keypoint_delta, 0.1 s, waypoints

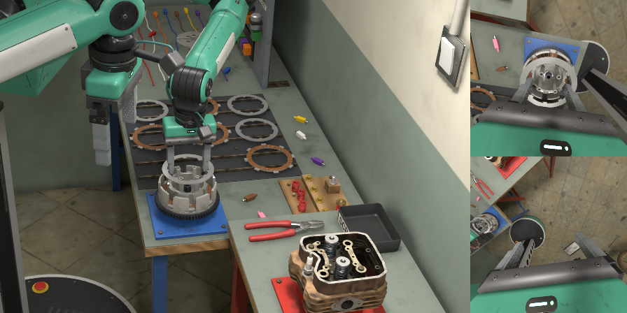R -141 636 978, 0 100 0, -20 0 -98, 110. L -50 1005 1434, 0 100 0, -98 0 -22, 66. Base. Camera 1138, 3 56 83, 100 -5 0

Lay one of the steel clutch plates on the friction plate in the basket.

R500500500500501499500500499 L499511501497500498506499502 B500499500
